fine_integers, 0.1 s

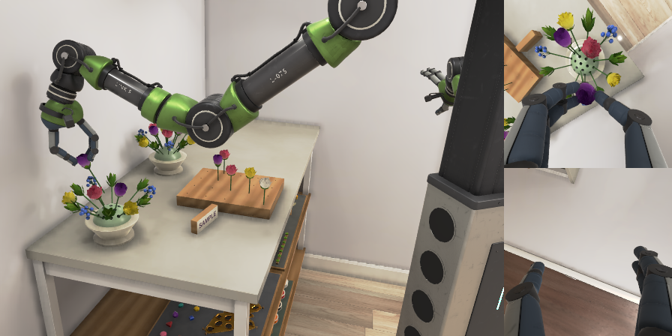R 536 -379 1163, 94 -25 -22, 29 31 90, 126, tips 0 -75 146, 12 74 147, -12 74 147. L 400 758 1078, 4 -23 -97, -17 96 -23, 20, tips 0 17 145, 12 -20 146, -12 -19 146. Base. Camera -648 676 1471, 87 -30 -39, -31 -95 3
53648,-37921,116258,12175,13792,6573,12610,0,-7486,14559,1152,7368,14672,-1151,7368,14672,39981,75838,107802,-2640,30900,-3642,1965,0,1743,14536,1152,-1999,14645,-1152,-1864,14604,0,0,0

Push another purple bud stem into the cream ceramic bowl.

53651,-37953,116251,12189,13787,6579,12610,0,-7483,14560,1152,7360,14675,-1151,7360,14675,39711,77407,106569,-3044,30842,-3650,510,0,1084,14351,1151,-1452,14493,-1152,-1400,14449,-1,6,1
